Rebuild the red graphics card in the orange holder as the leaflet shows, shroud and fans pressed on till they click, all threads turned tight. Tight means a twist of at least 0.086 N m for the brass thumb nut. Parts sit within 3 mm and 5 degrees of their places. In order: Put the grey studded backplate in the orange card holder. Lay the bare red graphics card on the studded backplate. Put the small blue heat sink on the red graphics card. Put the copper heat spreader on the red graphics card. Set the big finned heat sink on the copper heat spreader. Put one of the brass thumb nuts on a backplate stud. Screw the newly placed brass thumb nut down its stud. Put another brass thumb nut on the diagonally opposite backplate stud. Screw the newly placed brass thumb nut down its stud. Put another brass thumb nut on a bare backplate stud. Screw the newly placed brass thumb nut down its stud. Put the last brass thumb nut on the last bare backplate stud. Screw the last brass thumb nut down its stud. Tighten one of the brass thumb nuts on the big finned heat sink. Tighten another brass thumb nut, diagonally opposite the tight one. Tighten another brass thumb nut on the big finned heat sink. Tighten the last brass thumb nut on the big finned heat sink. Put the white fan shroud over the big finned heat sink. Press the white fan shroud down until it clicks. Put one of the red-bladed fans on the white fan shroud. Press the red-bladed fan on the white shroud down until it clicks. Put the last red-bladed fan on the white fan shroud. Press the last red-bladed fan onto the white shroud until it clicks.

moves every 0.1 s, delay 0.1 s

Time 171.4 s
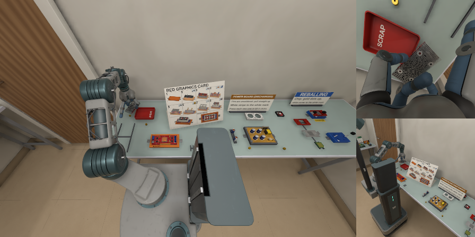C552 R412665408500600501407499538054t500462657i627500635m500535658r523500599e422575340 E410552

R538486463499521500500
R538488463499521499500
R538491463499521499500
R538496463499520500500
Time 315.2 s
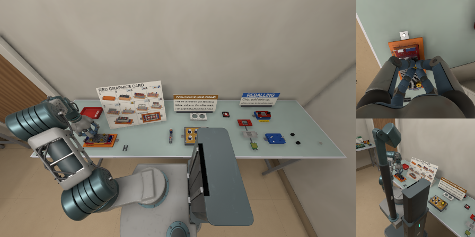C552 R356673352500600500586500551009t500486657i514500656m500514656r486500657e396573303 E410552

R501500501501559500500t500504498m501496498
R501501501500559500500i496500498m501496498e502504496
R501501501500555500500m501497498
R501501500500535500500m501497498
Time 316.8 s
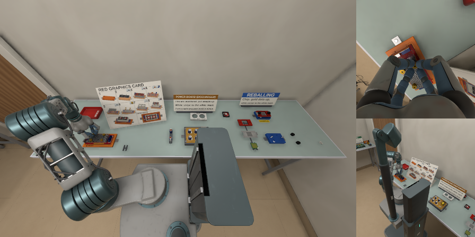C552 R356672352500600500592500539014t500484657i515500655m500516656r483500657e396573303 E410552

R500500500500439500500t500499500i501500501m500501500r499500500
R500500500500439500500i502500501
R500500501500439500500t500499500
R500500500500439500500t500499501i502500501m500502501r499500500
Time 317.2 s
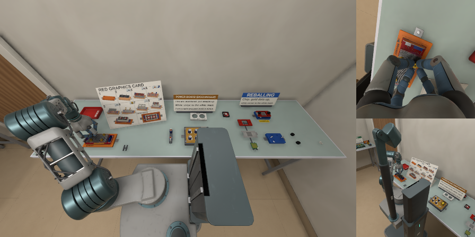C552 R356672352500600500529500596015t500483657i516500656m500517656r482500657e396572303 E410552

R500500499500439500500t500499501i502500501
R500500500500439500500i502500501
R500500501500439500500t500499500
R500500500500439500500e500501500
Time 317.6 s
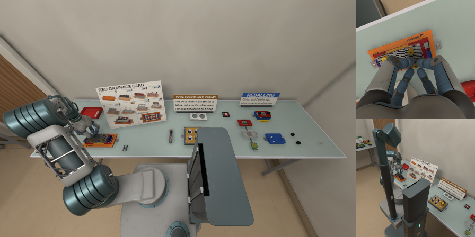C552 R356672352500600500445500583018t500482658i518500657m500518657r481500657e396571304 E410552

R500500500500439500500
R500500499500439500500i501500500
R500500500501439500500m500501500
R500500500501439500500
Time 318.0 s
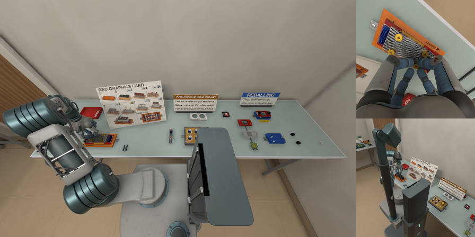C552 R356672352500600500401500510018t500481657i518500657m500518657r481500657e396570304 E410552

R500499499500439499500
R500500500500440499500
R500500501500440500500
R500500500500439500500
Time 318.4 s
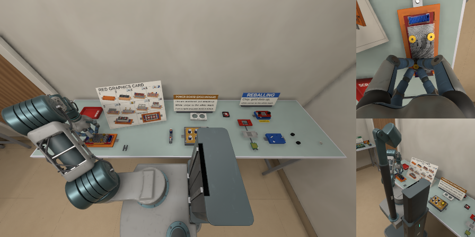C552 R356672352500600500428500430019t500481657i519500657m500519657r481500657e396569305 E410552

R500500500500439500500
R500502500500439500500
R500502500500439500500e500499501
R500501500500443500500
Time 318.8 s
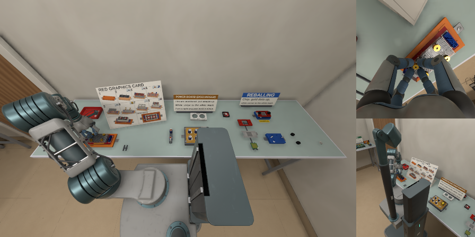C552 R356672352500600500508500400019t500481657i519500657m500519657r481500657e396567307 E410552

R500500499500463500500
hold
hold
hold
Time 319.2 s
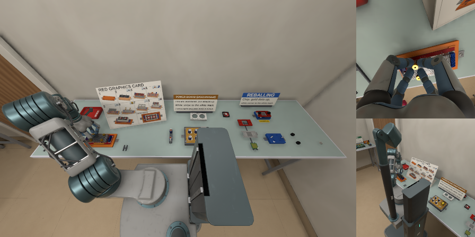C552 R356673352500600500550500413019t500481657i519500657m500519657r481500657e396567308 E410552

Rt500504500i496500500m500496500r504500500
R500500500500502500500t500503499i497500499m500496499r504500499
R500500500500504500500t500504500i497500500m500496500r504500500
R500500500500507500500t500501499i498500499m500498499r503500499
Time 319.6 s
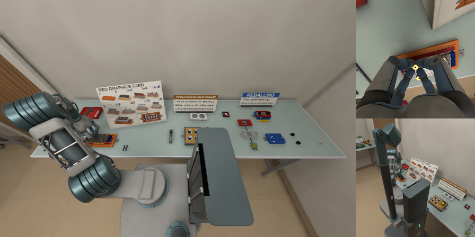C552 R356673352500600500548500412014t500484657i516500657m500516657r483500657e396567308 E410552

R500500501500519500500t500502499i497500498m500497498r504500498
R500500501500534500500t500501499i498500499r503500498
R500500500500547500500t500503499i496500499m500496498r505500498
R500500500500554500500m500495498r505500498
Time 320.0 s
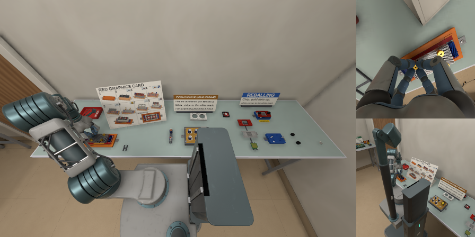C552 R356673352500600500515500401011t500485656i514500656m500515656r485500657e396567307 E410552

R500500500500558500500t500503499i496500498m500495498r506500497
R500500500500559500500t500503499i495500498m500494498r506500497
R500500501500559500500r506500497e499506496
R500500501500559500500
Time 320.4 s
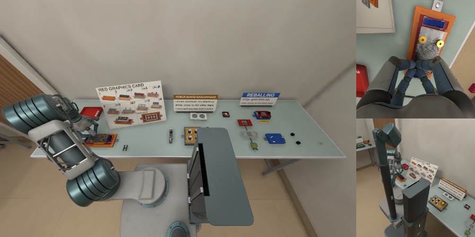C552 R356672352500600500437500422009t500487656i513500656m500514656r486500656e396568306 E410552

R500501500500559500500
R500501501500559500500i495500497r504500498
R500501501500559500500
R500501501500559500500
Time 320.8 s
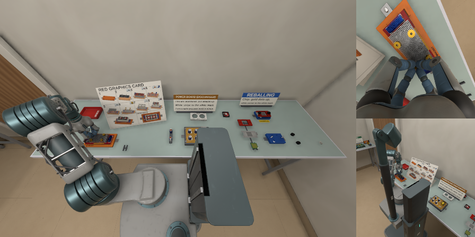C552 R356672352500600500400500496008t500487656i513500656m500514656r487500656e396570305 E410552

R500501501500559500500
R501501501500559500500
R501501501500559500500
R501501501500559500500r503500499
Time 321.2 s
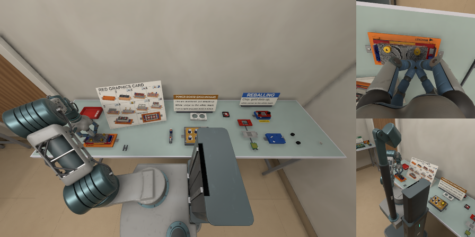C552 R356672352500600500431500572008t500487656i513500656m500514656r487500656e396570304 E410552

R501501501500559500500e500506496
R501501501500559500500
R501501501500559500500
R501501501500559500500
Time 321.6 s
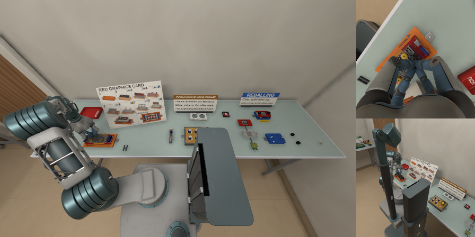C552 R356672352500600500509500600008t500486656i513500655m500513656r487500656e396572303 E410552

R501501501500559500500
R500501501500559500500
R500501501500559501500
R501501501500559501500
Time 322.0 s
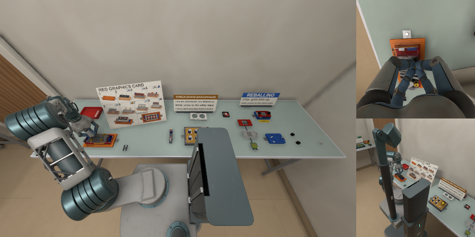C552 R356672352500600500580500559008t500486657i512500655m500513656r487500656e396573303 E410552

R501501501500559500500t500503498i497500499
R500501501500559500500
R500501501500559500500e500504498
R500501501500555500500
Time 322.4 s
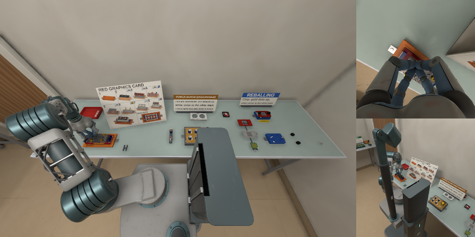C552 R356672352500600500598500479007t500487656i512500655m500512656r487500656e396573302 E410552

R500502500500535500500m501496498
R500501501500514500500
Ri498499499
Ri498499499r504499498
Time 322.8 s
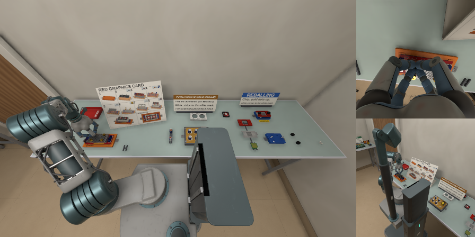C552 R356672352500600500580500440006t500487655i511500655m500512656r487500656e396574302 E410552

hold
R500501500500494500500t500501500i499500499m500498499r502500499
R500501500500485500500t500499500i499500500m500501500r499500500
R500501501500470500500t500498500i502500500m500502500r498500500
R500500501500455500500m500502500r498500500
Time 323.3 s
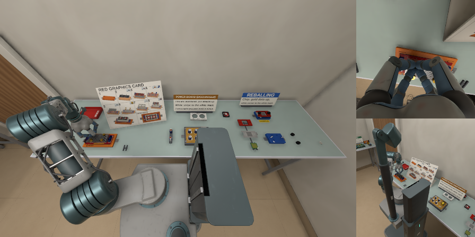C552 R356672352500600500585500448007t500487656i512500655m500513656r486500656e396574302 E410552

R500499500500445500500
R501499499501440500500e500500498
R500499500501439500500
R500500500500439500500
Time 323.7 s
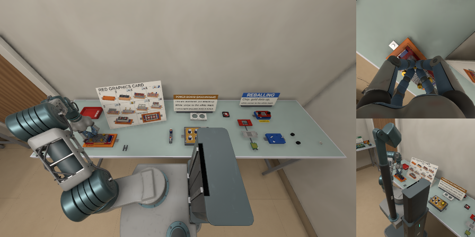C552 R356672352500600500598500518011t500485656i513500655m500514656r484500656e396573302 E410552

R500500500500439500500t500499501i502500501m500502501r499500501
R500500500500439500500t500497501i503500502m500503501r498500501
R500500499500439500500
R500500500500439499500i503500501m500502501r498500500
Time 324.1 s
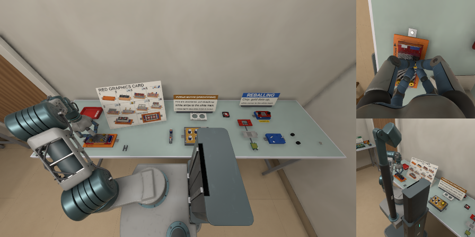C552 R356672352500600500549500587013t500484656i515500656m500516656r484500657e396572303 E410552

R500500501500439500500t500499501i503500501m500502501
R500500500500439500500t500499501
R500500500500439500500e500500500
R500500500500439500500
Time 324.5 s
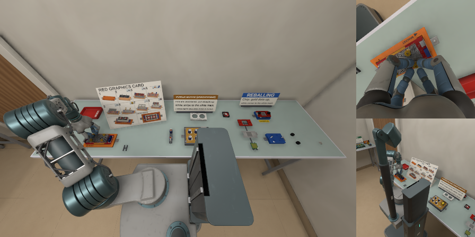C552 R356672352500600500464500593017t500482657i518500657m500518657r482500657e396571304 E410552

R500500499500439500500r499500501
R500500501501440500500
R500500500500440500500
R500500500500439500500i501500500
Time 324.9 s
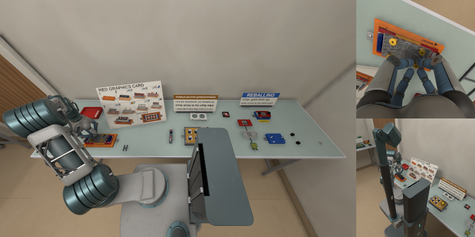C552 R356672352500600500405500532018t500481658i518500657m500518657r481500658e396570304 E410552

R500500500500439500500
R500500500501439500500
R500499499501439500500
R500500500500439499500e500500500
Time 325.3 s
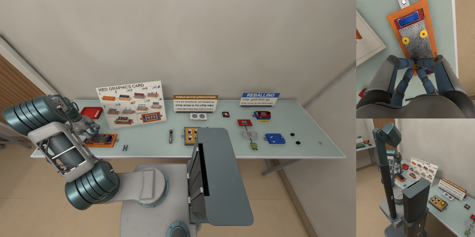C552 R356672352500600500415500447018t500481658i519500657m500518657r481500658e396569305 E410552

R500500500500439499500
R500501500500439500500
R500501500500439500500
R500502500500440500500
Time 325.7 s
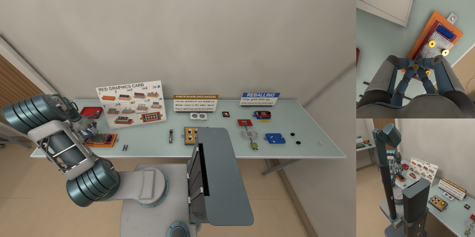C552 R356672352500600500487500401018t500481658i519500657m500518657r481500658e396568306 E410552

R500501500500453500500
R500500500500476500500
R500500500500493500500
R500500500
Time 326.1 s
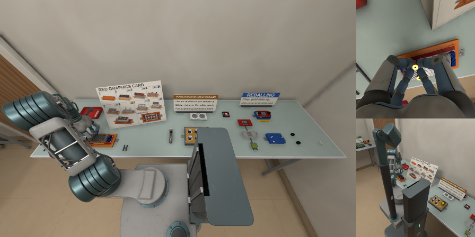C552 R356672352500600500549500413018t500481658i519500657m500518657r481500658e396567308 E410552

hold
Rt500504500i495500500m500496500r505500500
R500500500500501500500t500503499i496500499m500496499r505500498
R500500500500502500500t500503500i496500500m500497500r504500500
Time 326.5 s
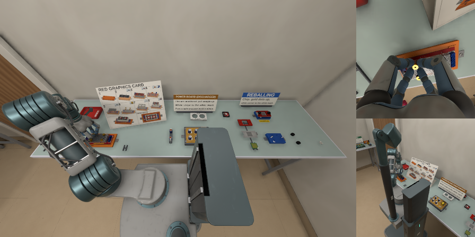C552 R356672352500600500550500413015t500483658i517500657m500517658r482500658e396567308 E410552

R500500500500503500500t500502499i498500499m500497498r504500498
R500500500500507500500t500503498i496500498m500494497r507500497
R500500500500520500500i497500498m500495497r506500497
R500500500500534500500i497500498r506500497
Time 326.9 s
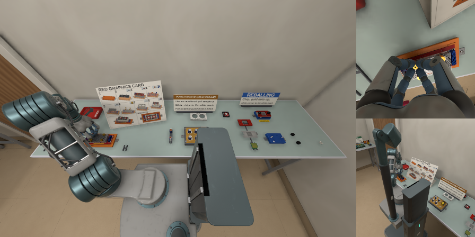C552 R356672352500600500542500409011t500485656i514500656m500515657r484500657e396567308 E410552

R500500501500546500500i497500498m500496498
R500500501500554500500t500502499i497500498m500495498r506500497e499505495
R500500500500559500500
R500500500501560500500
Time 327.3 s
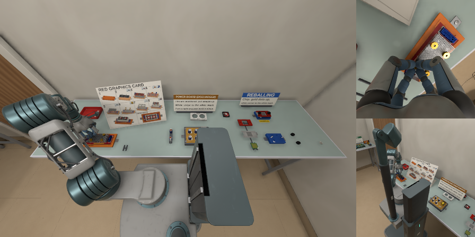C552 R356673352500600500475500403009t500486656i513500655m500514656r486500656e396568307 E410552

R501501501500559500500r504500498
R501501501500559500500
R501501501500559500500
R501501500500559500500
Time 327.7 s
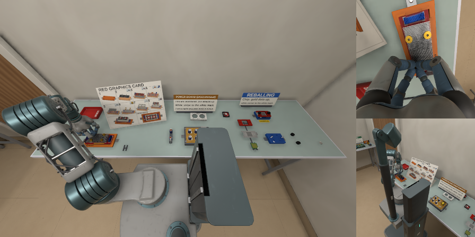C552 R356672352500600500410500456007t500487655i513500655m500513656r487500656e396569305 E410552

R501501500499559500500
R500501501499560500500
R500501501500560500500
R501501500500559500500r502500499e500505496
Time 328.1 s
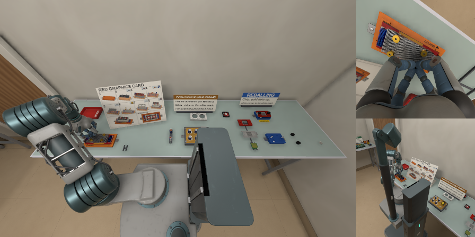C552 R356672352500600500408500539007t500487655i513500655m500513656r488500656e396570305 E410552

R501501500500559500500i497500499
R500501500500559500500m501497498
R500501501500559500500m501497498
R501501501500559500500m501497499
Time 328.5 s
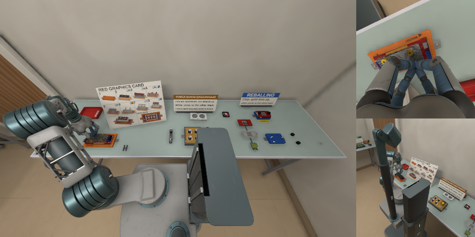C552 R356672352500600500468500595007t500487655i512500655m500512655r488500656e396571303 E410552

R501501500500559500500m500497499
R500501500500555500500i498499499r503500498
R500501500500536500500
Rt500501500
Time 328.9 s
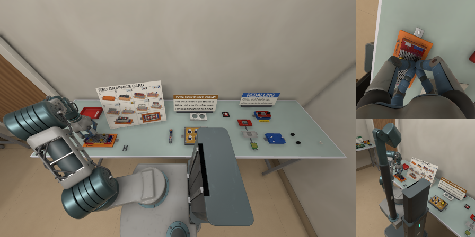C552 R356672352500600500545499589006t500487655i512500655m500512655r488500655e396572303 E410552

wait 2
R500501500500500500500i499500500m500499500r501500500
Rt500500499i499500500m500499500r501500500
Rt500498500i502500500m500502500r498500500
Rt500495500i505500500m500504500r496500500
Rt500492501i508500500m500508500r493500500
R500501500t500491502i510500502m500508501r492500501
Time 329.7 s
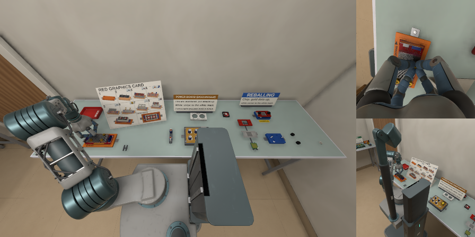C552 R356672352500600500550499586009t500485655i514500655m500513656r487500655e396572303 E410552

Rt500494502i507500502m500507502r493500502
Rr495500502
Rm500503501
Ri501500501
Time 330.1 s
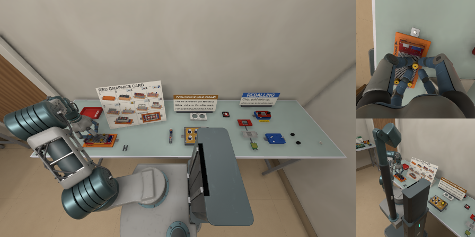C552 R356673352500600500550499586027t500477657i523500657m500522657r478500657e396572303 E410552

R500497500
R500491500r499500500
R500487500
R500487500
R500490500
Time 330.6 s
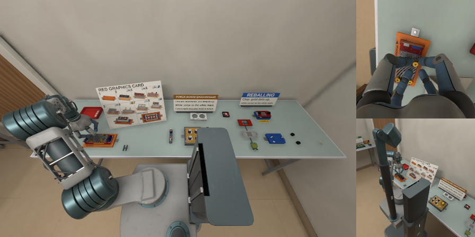C552 R356670352500600500550499586028t500477657i524500658m500523657r477500657e396571302 E410552

hold
hold
hold
R500496500
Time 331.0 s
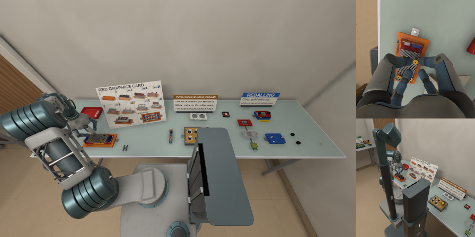C552 R356667352500600500550499586028t500477657i524500658m500523657r477500657e397570301 E410552

R500492500
R500490500
R500492500
hold
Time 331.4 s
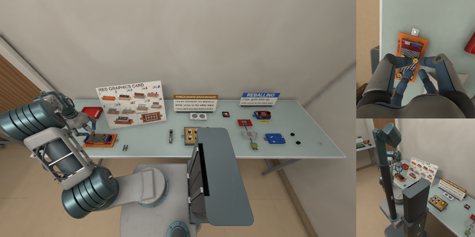C552 R356664352500600501550499586028t500477657i524500658m500523657r477500657e397569301 E410552

R500499500
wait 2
Rt500496501i505500502m500504501r495500502
Rt500480506i522500505m500521506r478500506
Rt500457506i567500500m500545506r433500501
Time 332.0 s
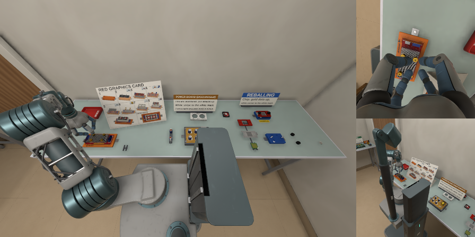C552 R356663352500600500550499586032t500474658i526500659m500525658r474500658e398569301 E410552

Rt500441500i588500484m500560500r412500484
Rt500451494i568500482m500552494r425500477
Rt500471493m500532493
Ri514500491r482500487
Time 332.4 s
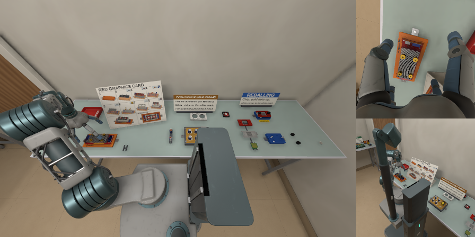C552 R356663352500600500550499586154t500413660i608500650m500585660r388500648e398569301 E410552

Ri510500492r492500493
Ri509500493
Rt500499499i506500495m500502499
Rt500510503m500494502
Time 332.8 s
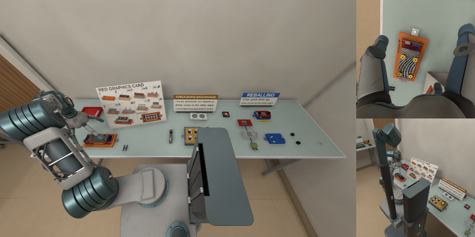C552 R356663352500600500550499586161t500406657i621500641m500593657r377500639e398569301 E410552

Rt500510503m500494502
Rt500510503m500494502
Rt500510503m500494502
Rt500510502m500494502
